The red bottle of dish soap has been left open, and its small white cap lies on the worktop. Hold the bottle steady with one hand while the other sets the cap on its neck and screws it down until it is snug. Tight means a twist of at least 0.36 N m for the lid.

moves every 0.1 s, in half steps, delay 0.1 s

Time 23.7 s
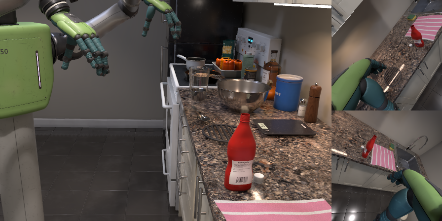C519 R450543457500600501593500464096t515488623i521606624m504606625r487607622l472604602e365526414 L495531545500600500407500537096t515512623i521394624m504394625r487393622l472396602e459511634

hold
L501500502
L506500504498498501500
L518498510495498502500
L530500517490496502500e505530511
L541504523486494504500e508542514
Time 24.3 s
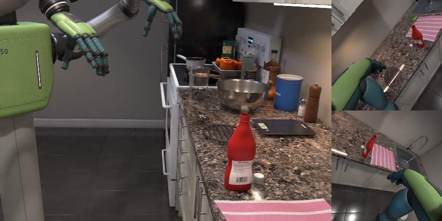C519 R450543457500600501593500464096t515488623i521606624m504606625r487607622l472604602e365526414 L497530546499600498407500536096t515512623i521394624m504394625r487393622l472396602e460513635

L552506527485494505500e513554514
L561512527483494506500e518564510
L569520526480494509500e522574505
L573532522480496509500e529580496
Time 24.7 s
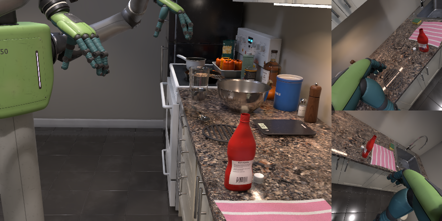C519 R450543457500600501593500464096t515488623i521606624m504606625r487607622l472604602e365526414 L507532551496599486405500532096t515512623i521394624m504394625r487393622l472396602e463524638

L577542511481498511500e535586486
L577552496483500510500e540586471
L576560479485504511500e545584458
L572566456487508510500e552580439
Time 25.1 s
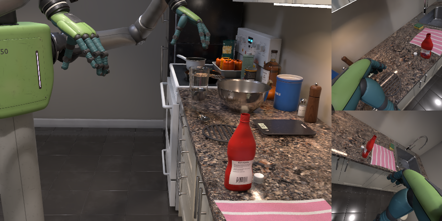C519 R450543457500600501593500464096t515488623i521606624m504606625r487607622l472604602e365526414 L523540553488595472405497531096t515512623i521394624m504394625r487393622l472396602e470543634

L567564430491512509500e555570422
L557562408496514506500e554554412
L546552389499518503500e553538399
L532540376504520498500e549522394
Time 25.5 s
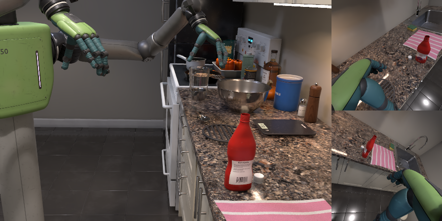C519 R450543457500600501593500464096t515488623i521606624m504606625r487607622l472604602e365526414 L538553538478592466408493539096t515512623i521394624m504394625r487393622l472396602e482558618

L518528366508522494500e544506388
L510512366511522491500e537490387
L501500368514522487500e530478387
L494490375514520483500e521468396
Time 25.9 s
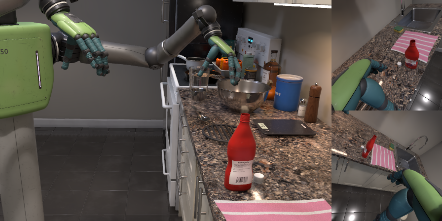C519 R450543457500600501593500464096t515488623i521606624m504606625r487607622l472604602e365526414 L543560511476594475416493554096t515512623i521394624m504394625r487393622l472396602e492559594

L487480385515520480500e513460404
L484474397515518480500e507456413
L485470413515514480500e501456425
L486470430513512481500e497458435
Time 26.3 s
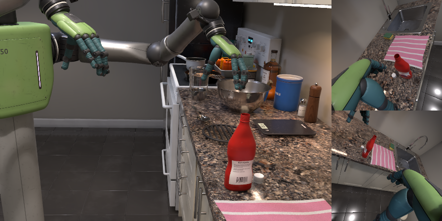C519 R450543457500600501593500464096t515488623i521606624m504606625r487607622l472604602e365526414 L541556486486598489424496565096t515512623i521394624m504394625r487393622l472396602e495551572

L486472445510510484500e495464450
L490476458507506486500e494472463
L492482473506504489500e496480476
L495490485
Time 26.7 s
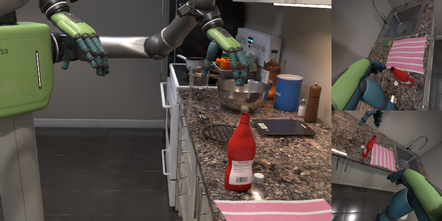C519 R450543457500600501593500464096t515488623i521606624m504606625r487607622l472604602e365526414 L538550473497600499429499570096t515512623i521394624m504394625r487393622l472396602e494543560

hold
hold
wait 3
L500500500i501500500r500511501l500502501
Li502500500m501500500r500542494l502524507
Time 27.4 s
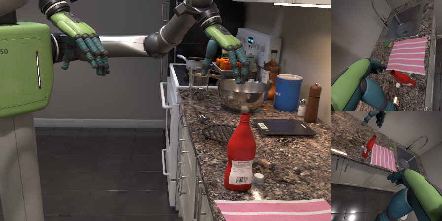C519 R450543457500600501593500464096t515488623i521606624m504606625r487607622l472604602e365526414 L538549472500600500430500571096t515512623i521394624m504394625r487393622l472396602e494542558

Li502500500m502500500r502563467l506554496
Lr503551448l507561468
Ll505539455
Ll501511465
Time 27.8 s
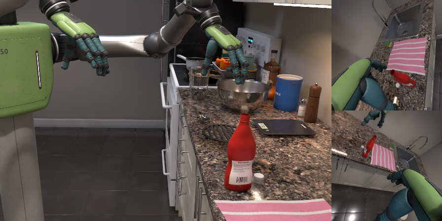C519 R450543457500600501593500464096t515488623i521606624m504606625r487607622l472604602e365526414 L538549472500600500430500571096t515512623i523394624m506394625r489457591l477450598e494542558

Ll500500486
Li501502501r500499495l500499493
L505502496t500494501i501509501m500506500
L511504491t500489501i500514501m500512500
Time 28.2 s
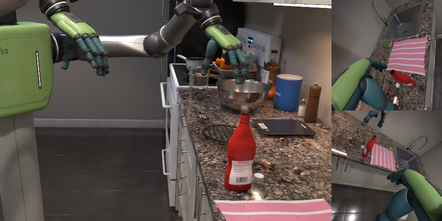C519 R450543457500600501593500464096t515488623i521606624m504606625r487607622l472604602e365526414 L538549472500600500430500571096t515512623i523395624m506394625r490461569l478462562e494542558

L519506483t500489501i500512500m500512500
L525508478t500488500i500510500m500512500
L528512474t500487500i500510500m500512500
L528512474t500489500i500504500m500510500
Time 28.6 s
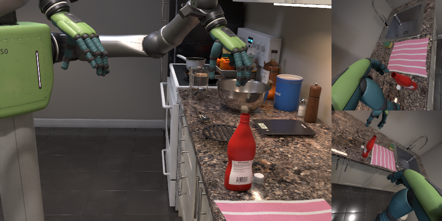C519 R450543457500600501593500464096t515488623i521606624m504606625r487607622l472604602e365526414 L542550468500600500430500571076t515499624i524410626m506407625r490460566l478461559e493541554

L529514476t500494500i500504500m500505500
L527516477t500496500
L525522478t501487499i499508499m500506499r500500497l501499498
L523524478t500497500i500501500m500502500r500500499l501500500
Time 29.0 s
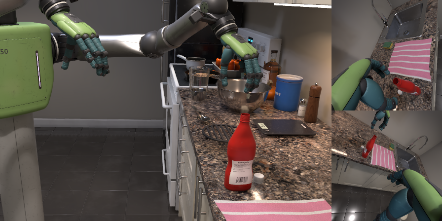C519 R450543457500600501593500464096t515488623i521606624m504606625r487607622l472604602e365526414 L548553463499600500430500571057t515489624i524417626m506416625r490460566l478461559e491539546

L520526482t500503500m501500500r500500501l500500501
L516526486
L509522491m500499500r500500501
L505518498
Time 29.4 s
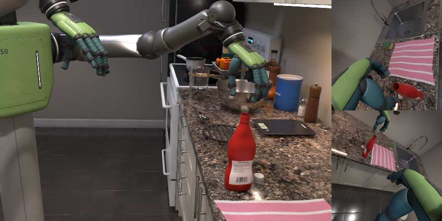C519 R450543457500600501593500464096t515488623i521606624m504606625r487607622l472604602e365526414 L552559459500600500430500571054t515487624i524418626m507418625r490460566l479461560e488540540

L502510499
L500504500
hold
hold
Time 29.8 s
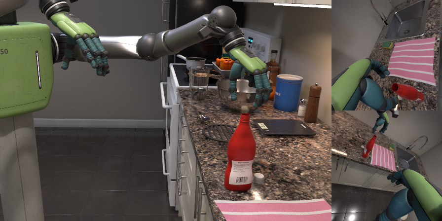C519 R450543457500600501593500464096t515488623i521606624m504606625r487607622l472604602e365526414 L553561458500600500430500571056t515489624i524418626m506418625r490460566l478461560e488541540

L500504500t500499500i500501500
L502516499t500493500i500506500m500506500
L504530498t500488500i500512500m500512500
L504538498t500488500i500512500m500512500
L502538499t500490500i500513500m500512500
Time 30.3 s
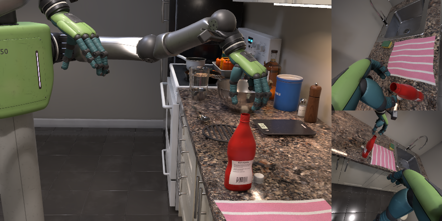C519 R450543457500600501593500464096t515488623i521606624m504606625r487607622l472604602e365526414 L553565458500600500430500571044t515483624i524424626m506424625r490460566l478461560e489543540

L500530500t500491500i500506500m500511500
L500520500t500491500i500506500m500505500
L500510500t500497500i500504500m501500500
L500504500t500497499i500504499m500503499r500500499
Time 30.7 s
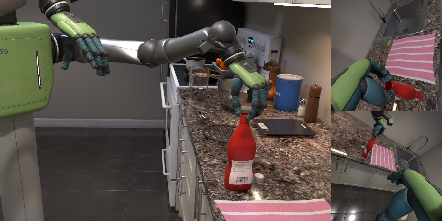C519 R450543457500600501593500464096t515488623i521606624m504606625r487607622l472604602e365526414 L553571458500600500430500571020t515471625i524435626m506436626r490460566l478461560e489547542

Lt501485495i499509497m500511496r500500497l501500498
Lt503473489i498514494m499516493
Lt502479492i498510496m499511495r500500497l501500497
Lt502481493i498509497m499510496r500500497l501500497
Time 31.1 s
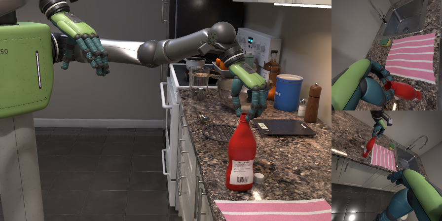C519 R450543457500600501593500464096t515488623i521606624m504606625r487607622l472604602e365526414 L554572458500600500430500571017t515470624i524438625m506438625r490460564l479461558e489547542

Lr500500497
Lt502480493r500500497l500500498
Lr500500497l500500498
hold
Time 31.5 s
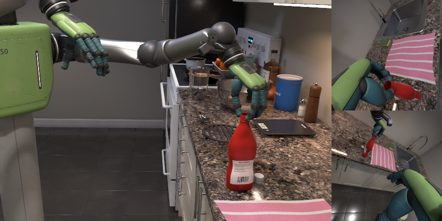C519 R450543457500600501593500464096t515488623i521606624m504606625r487607622l472604602e365526414 L554572458500600500430500571016t515469624i524438625m506438625r490460561l479461555e489547542

Lt502481494r500499497l500499498
hold
hold
L500496500r499499499l500499499
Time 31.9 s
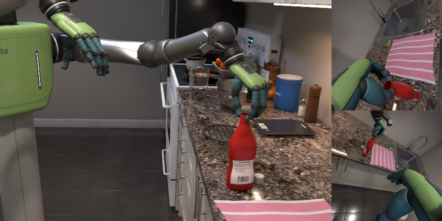C519 R450543457500600501593500464096t515488623i521606624m504606625r487607622l472604602e365526414 L554572458500600500430500571017t515469624i524438625m506438625r491459558l479460553e489547542

L498488501
L494480507500496500500
L488472517500492500500t502479492i498510496m500511495r500499499l500499499e510490526
L481476531500486500500t502477491i498512496m500512494
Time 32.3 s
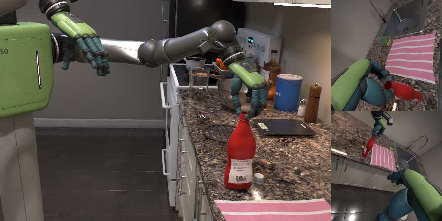C519 R450543457500600501593501464096t515488623i521606624m504606625r487607622l472604602e365526414 L553570459500600500429500570017t515469624i524438625m506438625r490459557l478459552e490547542

L475482542500480500500t503475490i498513496m500513494r500498499
L466490551500474500500t503474490m500514494
L463496554500474500500i497513495
L467504548500476500500t502476490m499513494
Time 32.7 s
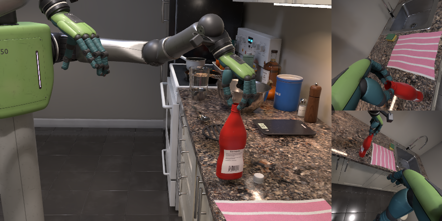C519 R450543457500600501593501464096t515488623i521606624m504606625r487607622l472604602e365526414 L548567467500600500420500559016t515469624i524438625m506438625r490457556l478458551e493548554

L473512538501480502500t502478492i498511496m499512495
L485516524501486502500t502479492i499510496
L492518512t502480493m500511495
L495512504
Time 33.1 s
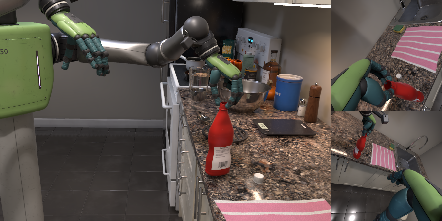C519 R450543457500600501593501464096t515488623i521606624m504606625r487607622l472604602e365526414 L542570476500600500412500547016t515469624i524438625m506438625r490457556l478458551e495552563

L498506501t502481493i498510497
L500502500t502480493
hold
Lt502479492i498511496
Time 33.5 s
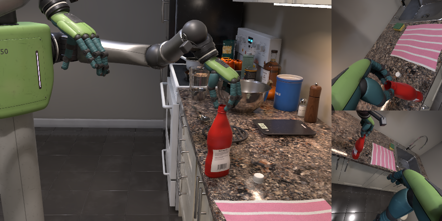C519 R450543457500600501593500464096t515488623i521606624m504606625r487607622l472604602e365526414 L541572476500600500411500546016t515469624i524438625m506438625r490457556l478458551e495553564

hold
L500502500t501484495i498508497m500509496
Lt500494499i500503500m500503499
L500500500t500501500i500499500m500499500
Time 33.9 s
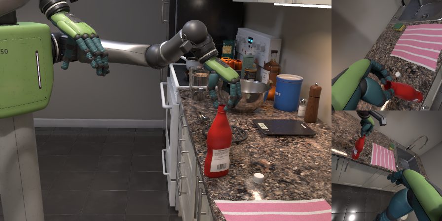C519 R450543457500600501593500464096t515488623i521606624m504606625r487607622l472604602e365526414 L541572476500600500411500546016t515469624i524438625m506438625r490457556l478458551e495553564

Lt500501500i500498500m500498500
Lt500501500i500498500m500498500
Lt500501500i500497500m500498500
Lt500505500i500494500m500494500r500501501l500501501
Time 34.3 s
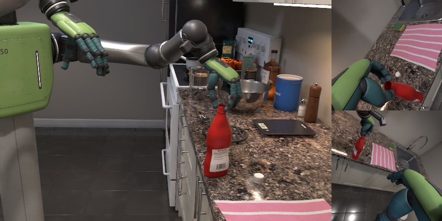C519 R450543457500600501593500464096t515488623i521606624m504606625r487607622l472604602e365526414 L541572476500600500411500546021t515472624i524436625m506436625r490457556l478458551e495553564

Lt500512500i500489500m500489500r500501502
Lt500519499i500485500m500485500r500502506l501502505
Lt500522499i500484500m500484500r500501504l501501503
Lt500511500r500501507l501502504
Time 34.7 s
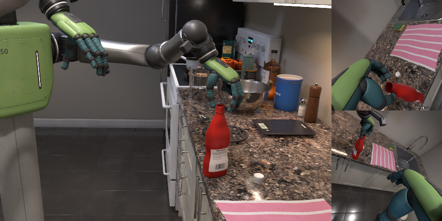C519 R450543457500600501593500464096t515488623i521606624m504606625r487607622l472604602e365526414 L541572476500600500411500546043t515483624i524425625m506425625r490458558l478460553e495553564

Lt500503501m501494500r500501505l500501504
Lt500497501i500498500r500501503
Lr500500502l500500503
Lr500500501
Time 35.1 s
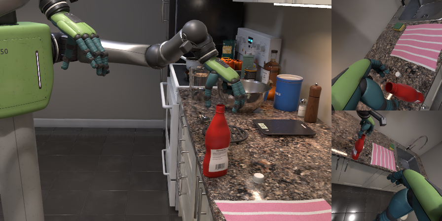C519 R450543457500600501593500464096t515488623i521606624m504606625r487607622l472604602e365526414 L541572476500600500411500546064t515493625i524414625m507414625r490460565l478461558e495553564

L500498500
L500494500
L500484500
L500474500
L500464500
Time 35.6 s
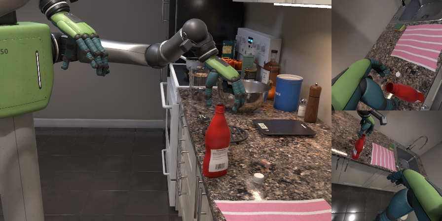C519 R450543457500600501593500464096t515488623i521606624m504606625r487607622l472604602e365526414 L541570476500600500411500546064t515493625i524414625m507414625r490460566l478461560e495552564

L500458500e499472494
L500464500
L500474500
L500488500
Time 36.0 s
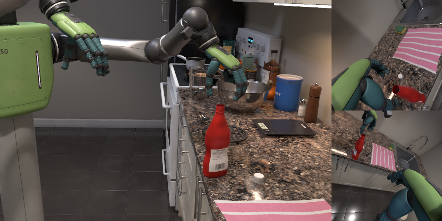C519 R450543457500600501593500464096t515488623i521606624m504606625r487607622l472604602e365526414 L541562476500600500411500546064t515493625i524414625m507414625r490460566l478461560e495547563

L500496500
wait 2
Lt504498500i500496500m500499500
Lt531481499i501484498m500488501r500501505l501500501
Lt552456486i502461487m499472501r498491535l500500514
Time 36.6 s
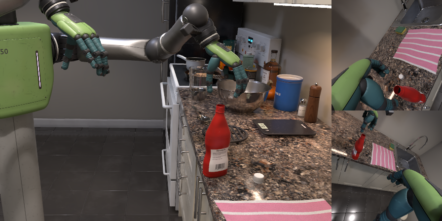C519 R450543457500600501593500464096t515488623i521606624m504606625r487607622l472604602e365526414 L541561476500600500411500546064t516492625i524413625m507414625r490460566l478461560e494547562

Lt549435468i502455478m498451490r494449554l492477540
Lt518427455i501466480m498452481r493405531l481435536
Lt489442461m499465478r495411500l481419509
Lt481468479i500492492m499483486l487440486
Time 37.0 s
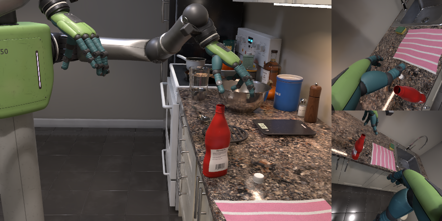C519 R450543457500600501593500464096t515488623i521606624m504606625r487607622l472604602e365526414 L541561476500600500411500546048t576428595i526366606m505365618r484412622l472438601e494547562

Lt487489494i501497497m500495495l497480488
Lt496503506i501506505m500525517r500507505l499497496
Lt494511514i502516514m500581517r503554517l503522513
Lt487518517i503521516m501605477r506594490l512563508
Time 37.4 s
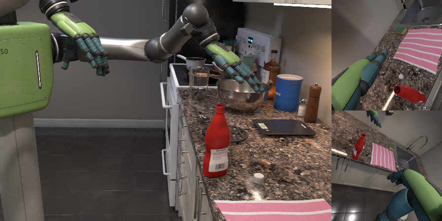C519 R450543457500600501593500464096t515488623i521606624m504606625r487607622l472604602e365526414 L541561476500600500411500546025t557398576i527361602m505355610r483363606l459382590e494547562

Lt477519513i502522513m501578441r506585450l518578476
Lr504545443l513555454
Lt488506502i499509504l508518459
Lt497503501m500500493l503501485
